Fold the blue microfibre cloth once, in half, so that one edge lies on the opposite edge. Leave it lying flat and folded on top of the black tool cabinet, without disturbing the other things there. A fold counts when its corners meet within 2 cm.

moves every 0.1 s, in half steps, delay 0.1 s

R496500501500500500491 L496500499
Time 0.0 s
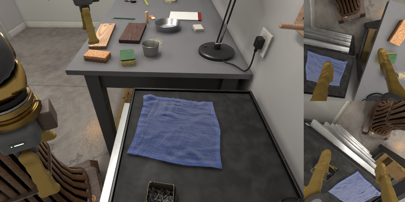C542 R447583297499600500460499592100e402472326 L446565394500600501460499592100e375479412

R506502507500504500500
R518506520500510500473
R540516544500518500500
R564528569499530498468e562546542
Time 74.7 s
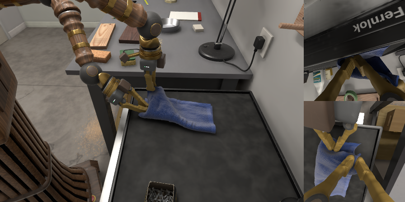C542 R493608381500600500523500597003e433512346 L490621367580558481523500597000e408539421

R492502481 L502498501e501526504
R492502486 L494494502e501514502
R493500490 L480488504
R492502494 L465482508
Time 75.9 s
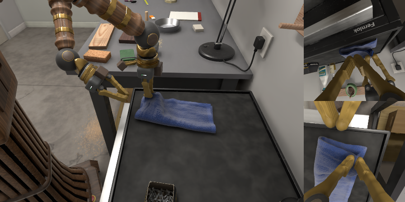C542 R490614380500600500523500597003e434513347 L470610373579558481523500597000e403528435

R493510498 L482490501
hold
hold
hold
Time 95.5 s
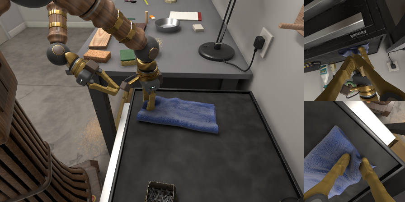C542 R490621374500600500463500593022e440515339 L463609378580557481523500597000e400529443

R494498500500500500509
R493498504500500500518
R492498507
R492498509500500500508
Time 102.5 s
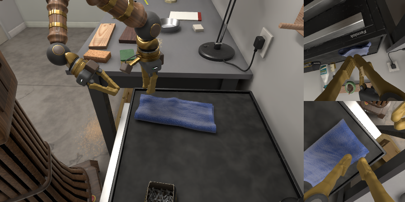C542 R491606377498600503455496589014e437507336 L463609378580557481523500597000e400529443

R503496497503502497500
R515496495505506494497
R538494495511512486500
R558494493515518481497
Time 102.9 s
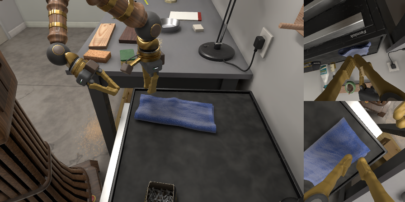C542 R494605377502600506458496591011e438507335 L463609378580557481523500597000e400529443

R576496490520522475500
R586500487523526472500
R590504486524526470500
R592506485524528468500
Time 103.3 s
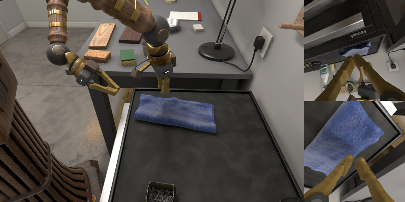C542 R508606376517597516470490595009e441508331 L463609378580557481523500597000e400529443

R592508485524528468500
R592512485524528468491
R589516484524528468500
R587520485524528468500
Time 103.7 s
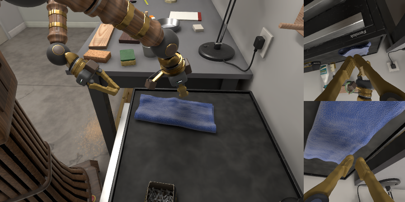C542 R524608374537589525482481597000e445514329 L463609378580557481523500597000e400529443

R583524484524528468500
R575528484523526470500
R563530486519522473500
R547530488517518478500
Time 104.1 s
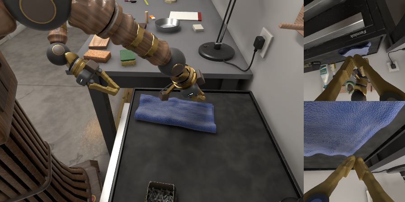C542 R538612371555578528493470595000e448523328 L463609378580557481523500597000e400529443

R529524491512514484500
R513518494507510489500
R505518496
R501522496
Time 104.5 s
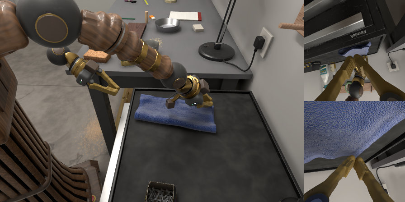C542 R543616371563572528497466594000e449529329 L463609378580557481523500597000e400529443

R500522494501500498500
R502514493
R503506491
R507500489500500500500
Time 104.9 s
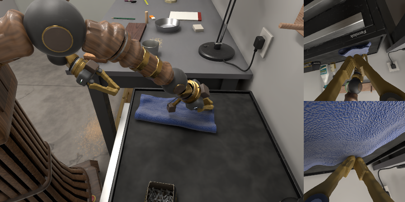C542 R544620370563572529497465594000e450533329 L463609378580557481523500597000e400529443

R508500485
R508500485
R502496487
R497490490
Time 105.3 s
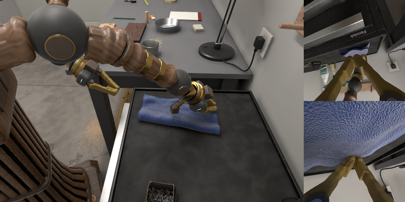C542 R547620369563572529497465594000e451535327 L463609378580557481523500597000e400529443

R492476494
R485462498
R471448500
R456442500
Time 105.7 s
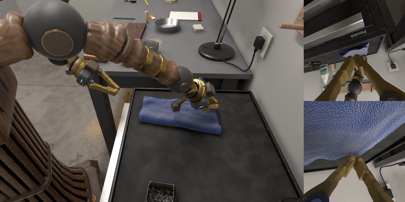C542 R546615369563572529497465594000e450530327 L463609378580557481523500597000e400529443

R460454499
hold
hold
hold
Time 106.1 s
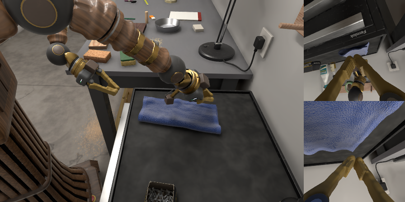C542 R542609369563572529497465594000e448522327 L463609378580557481523500597000e400529443

hold
hold
R485494500499500502500
R471492502497502509510
R447486510493504519508
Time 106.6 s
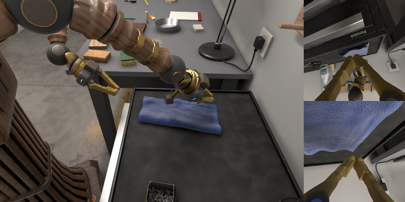C542 R540609369562573528498466594001e447520328 L463609378580557481523500597000e400529443

R422482513490506528511
R405482516487506535500
R394484517484508538505
R391490518485508540500
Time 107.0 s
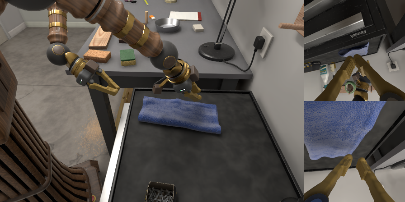C542 R527607372549585521506472596016e441512335 L463609378580557481523500597000e400529443

R387494519483508542506
R386500517483508542500
R386506517483508542500e494524529
R388514516485506542500e502534527
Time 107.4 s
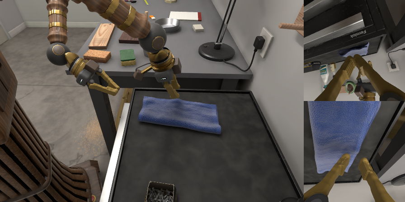C542 R509607375528595511516484597022e434507341 L463609378580557481523500597000e400529443

R392520515485506542500
R404524514488506537500
R420526511488506531500
R442524509492504523500
